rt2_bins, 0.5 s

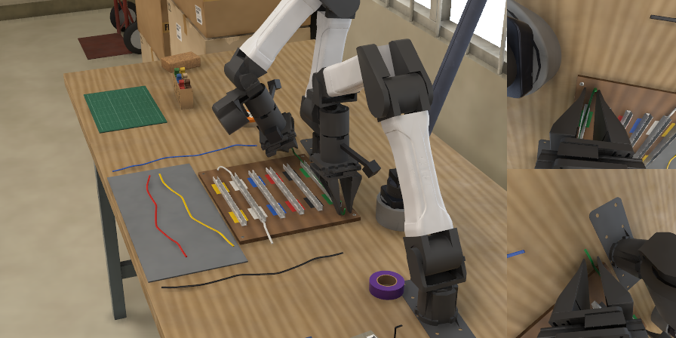R 133 -334 19, -45 -6 -89, -87 26 42, 20. L 108 -33 19, 0 8 -100, 100 9 1, 20. Camera 591 1335 862, -19 -87 -46, -97 23 -2

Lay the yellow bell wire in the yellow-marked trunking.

0 150 128 148 129 120 133 187 138 130 148 129 127 131 187
